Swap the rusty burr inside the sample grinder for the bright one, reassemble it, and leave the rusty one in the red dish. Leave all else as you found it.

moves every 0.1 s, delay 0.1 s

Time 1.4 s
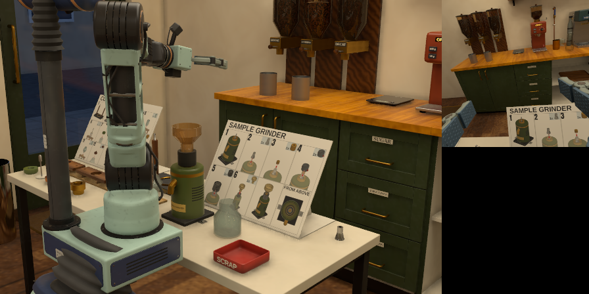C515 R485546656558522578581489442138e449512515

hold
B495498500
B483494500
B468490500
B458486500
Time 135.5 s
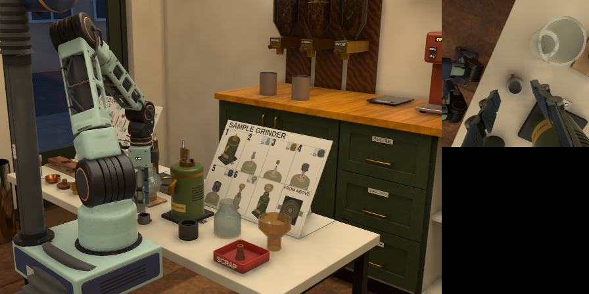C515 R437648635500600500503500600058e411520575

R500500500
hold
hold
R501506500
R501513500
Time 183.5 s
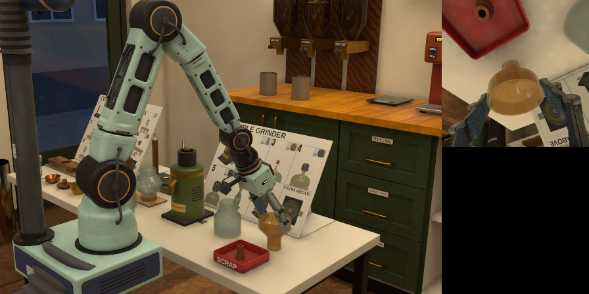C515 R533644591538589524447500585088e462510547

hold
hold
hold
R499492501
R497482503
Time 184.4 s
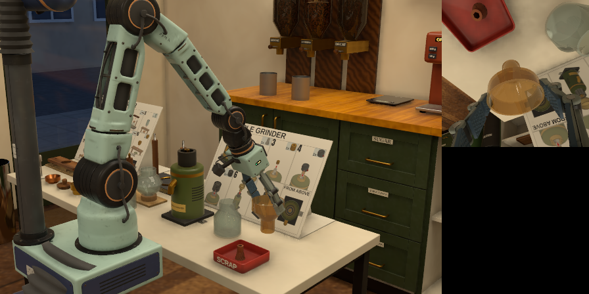C515 R526628598538589525442503581088e447506542

R470464527495489497500
R469465529495488497500
R467466529495489497500
R467467530496489498500
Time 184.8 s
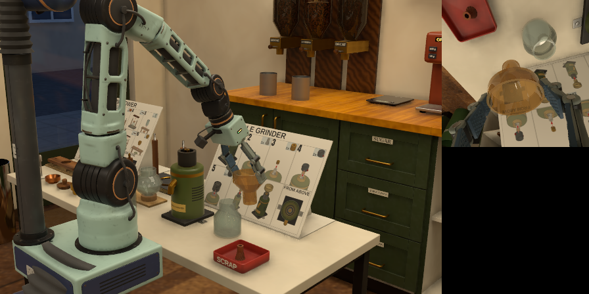C515 R512612609539589524430512570088e438504534

R467468531496488498500
R467469531495488498500
R466469531495488497500
R465471531497488498500
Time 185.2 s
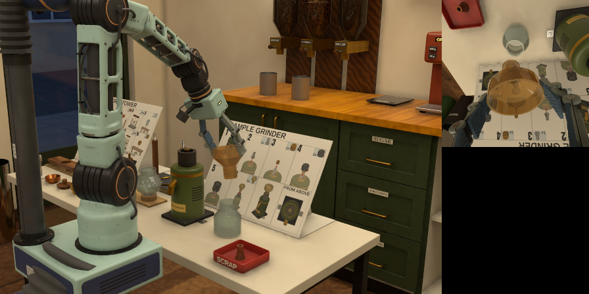C515 R497598623538589524419520556088e435504532

R465472532500488502500
R465474532502487505500
R466476531505486507500
R467479530507487508500
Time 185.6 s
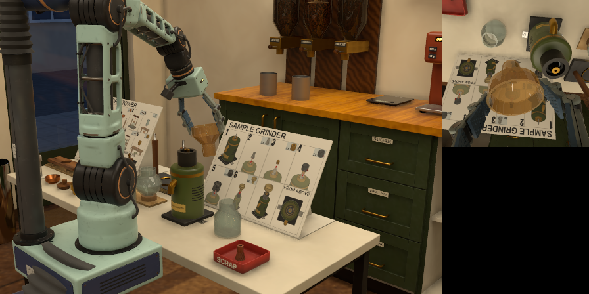C515 R482586637528590533409514539088e435504532

R470485527508490509500
R474493524507493508500
R483501516505496506500
R493507508
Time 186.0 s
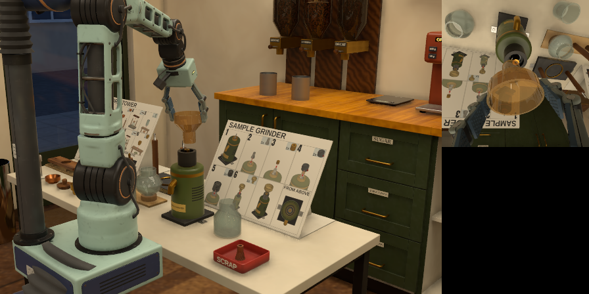C515 R471582647514589543404501529088e435504534

R498507502
hold
hold
hold
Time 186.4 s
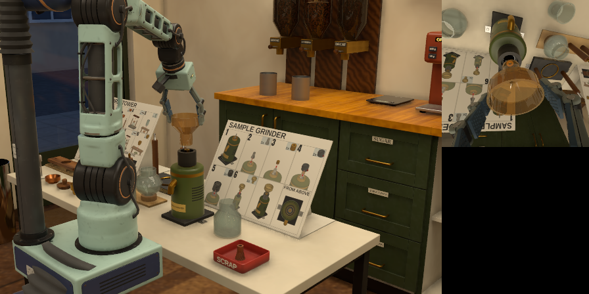C515 R470584647513589544404500529088e436504534

hold
R501501501
R502502502
R502503502
R501503501
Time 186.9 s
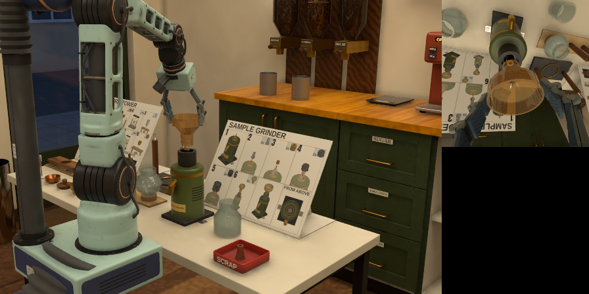C515 R471585648513589544404500529088e436504535

R500504500
R500505500
R500506500
R500506500
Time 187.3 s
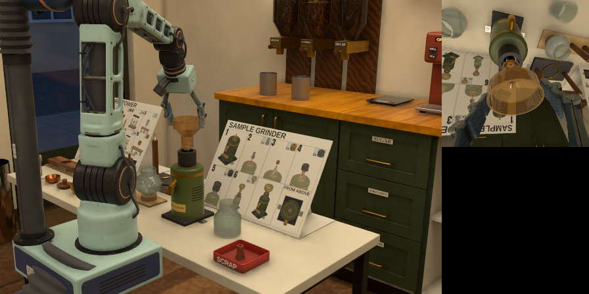C515 R471587648513589544404500529088e436504536

R500505500
R500505500
R500505499
R500506500
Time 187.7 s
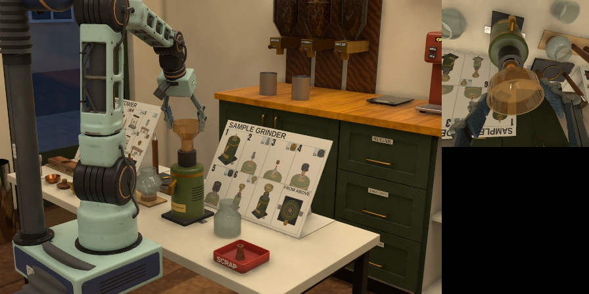C515 R471590648513589544404500529088e436504536

R500505500
R500505500
R500506500
R500506500
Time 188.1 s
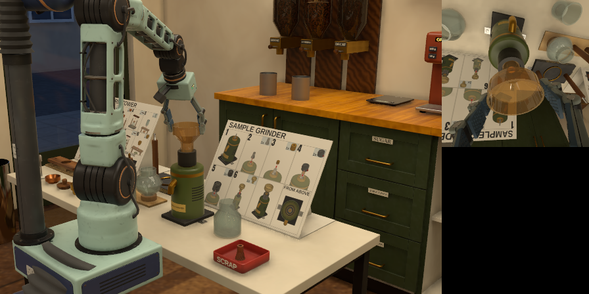C515 R471592648513589544404500529088e436504537

R500500500
hold
hold
hold
hold
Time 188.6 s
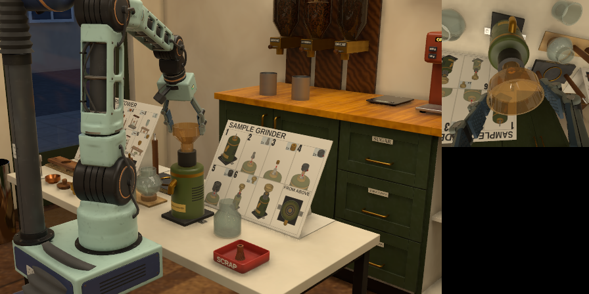C515 R471592648513589544404500529088e436504537

hold
R501503500
R501506500
R501509500
R500511501
R500513501
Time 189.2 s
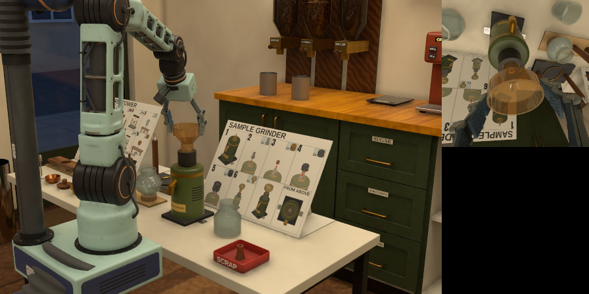C515 R471592648513588545404500529088e436504537

R501514500
R501514500
hold
R501510501
R501506501
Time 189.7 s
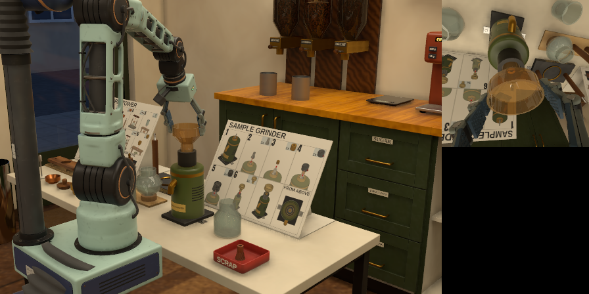C515 R470592648513588545404499529088e436504536

R501501501
R501497501
hold
hold
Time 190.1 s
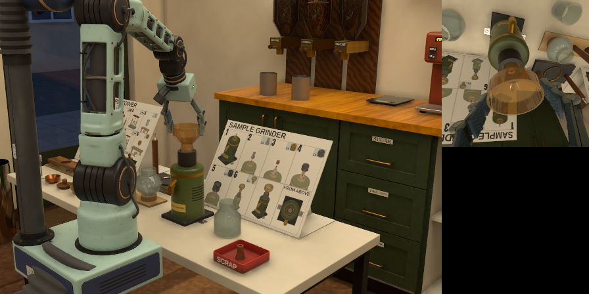C515 R470592648513589544404500529088e436505537

R501498501
R501500501501500500526
hold
hold
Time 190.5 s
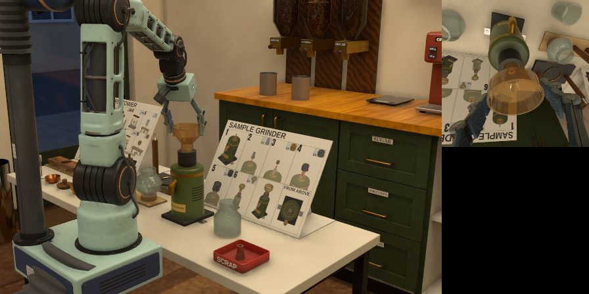C515 R471592648513589544404499529094e436504537

hold
hold
hold
R499499499
R498493496
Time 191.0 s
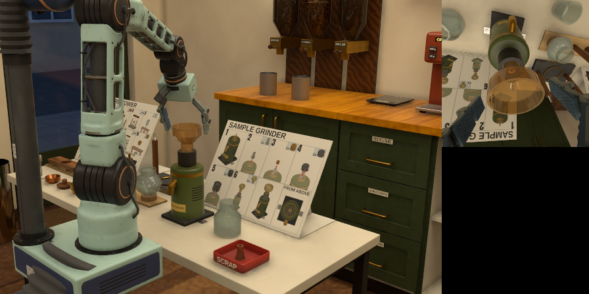C515 R471592648513589544404499529114e436504536

R498486493
R496474487
R495465483
R494458481
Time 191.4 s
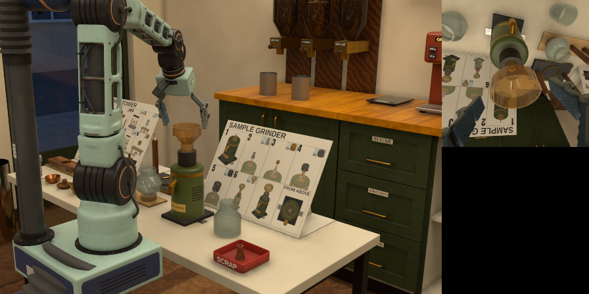C515 R469584644513589545404499529114e434504529

R495456481499500500500
R495460483
R495467487
R497476491
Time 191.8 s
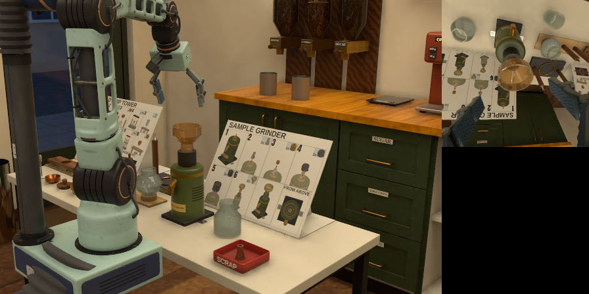C515 R467566636513589544404500529114e431505520

R498485494
R499493497
hold
hold
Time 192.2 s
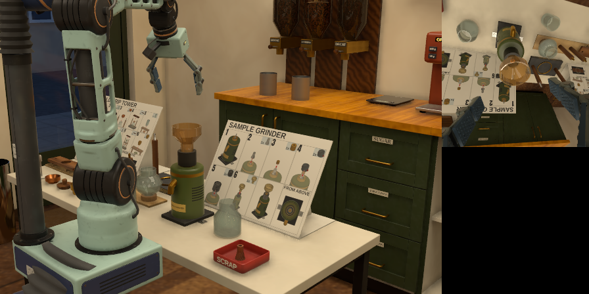C515 R466560633513589544404500529114e431505519

hold
hold
hold
hold
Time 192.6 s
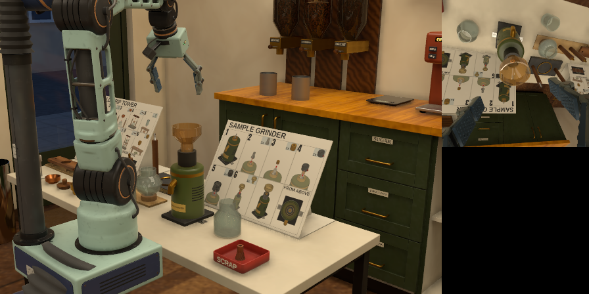C515 R466560633513589544404500529114e431505519

hold
hold
hold
hold
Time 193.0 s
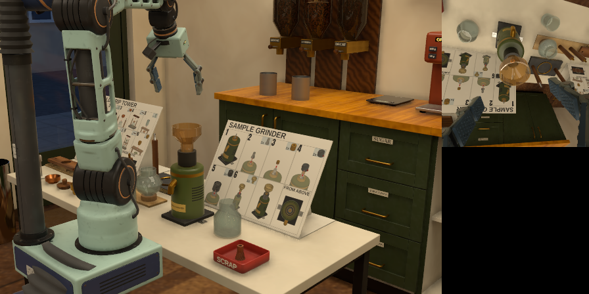C515 R466560633513589544404500529114e431505519

done
